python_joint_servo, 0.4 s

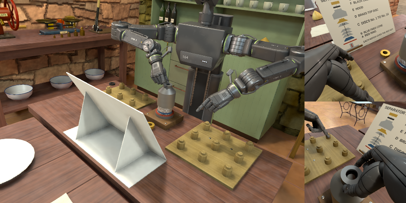R joints 93 44 -96 121 65 -43 80, 463 6 949, -18 50 -85, 94 34 0, 23, tips 14 14 104, 13 62 106, 5 37 53, -9 36 47, -18 35 43. L joints 105 71 -116 109 117 -34 11, 497 215 920, -19 -50 -84, -94 35 0, 59, tips 13 9 104, 12 -88 104, 5 -37 62, -8 -34 55, -18 -33 50. Torso joints 649. Base. Camera 1342 441 1346, -78 -45 -45, -53 84 8
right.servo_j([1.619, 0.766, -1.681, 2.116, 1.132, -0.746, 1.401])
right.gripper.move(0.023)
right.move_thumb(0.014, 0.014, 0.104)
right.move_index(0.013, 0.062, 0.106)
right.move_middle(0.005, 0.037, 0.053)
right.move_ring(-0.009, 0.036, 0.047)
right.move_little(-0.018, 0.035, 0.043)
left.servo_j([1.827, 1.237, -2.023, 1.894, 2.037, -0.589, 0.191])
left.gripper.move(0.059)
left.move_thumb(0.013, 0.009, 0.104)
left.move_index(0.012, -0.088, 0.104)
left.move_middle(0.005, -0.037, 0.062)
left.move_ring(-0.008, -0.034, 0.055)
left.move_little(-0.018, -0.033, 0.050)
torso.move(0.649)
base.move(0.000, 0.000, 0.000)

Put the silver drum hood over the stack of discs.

right.servo_j([1.587, 0.768, -1.691, 2.113, 1.092, -0.731, 1.407])
right.gripper.move(0.008)
right.move_thumb(0.016, 0.035, 0.099)
right.move_index(0.015, 0.041, 0.100)
right.move_middle(0.005, 0.038, 0.053)
right.move_ring(-0.009, 0.035, 0.047)
left.move_little(-0.017, -0.033, 0.049)
